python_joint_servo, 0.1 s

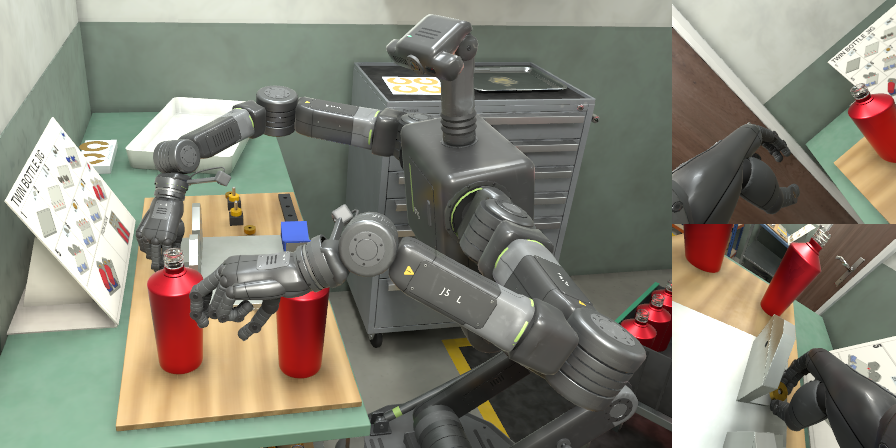R joints 105 29 -99 76 113 -51 -30, 603 -58 51, 0 0 -100, 35 94 0, 17, tips 17 30 124, 18 65 125, 6 58 123, -10 43 56, -22 41 51. L joints 119 89 -85 114 82 -52 20, 513 397 238, 41 -8 -91, -89 15 -42, 40, tips 15 -19 124, 24 -75 126, 7 -74 125, -10 -40 66, -21 -39 59. Torso joints 176. Base. Camera 535 1123 762, -19 -87 -46, -98 19 5
right.servo_j([1.836, 0.510, -1.724, 1.327, 1.980, -0.896, -0.525])
right.gripper.move(0.017)
right.move_thumb(0.017, 0.030, 0.124)
right.move_index(0.018, 0.065, 0.125)
right.move_middle(0.006, 0.058, 0.123)
right.move_ring(-0.010, 0.043, 0.056)
right.move_little(-0.022, 0.041, 0.051)
left.servo_j([2.080, 1.562, -1.484, 1.994, 1.428, -0.915, 0.350])
left.gripper.move(0.040)
left.move_thumb(0.015, -0.019, 0.124)
left.move_index(0.024, -0.075, 0.126)
left.move_middle(0.007, -0.074, 0.125)
left.move_ring(-0.010, -0.040, 0.066)
left.move_little(-0.021, -0.039, 0.059)
torso.move(0.176)
base.move(0.000, 0.000, 0.000)

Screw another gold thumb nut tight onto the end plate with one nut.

right.servo_j([1.838, 0.510, -1.726, 1.338, 1.977, -0.892, -0.515])
right.gripper.move(0.001)
right.move_thumb(0.021, 0.065, 0.109)
right.move_index(0.020, 0.043, 0.117)
right.move_middle(0.006, 0.048, 0.118)
right.move_little(-0.021, 0.041, 0.052)
left.servo_j([2.080, 1.563, -1.484, 1.995, 1.429, -0.915, 0.349])
left.move_index(0.024, -0.075, 0.125)
left.move_ring(-0.010, -0.040, 0.065)
left.move_little(-0.021, -0.039, 0.060)
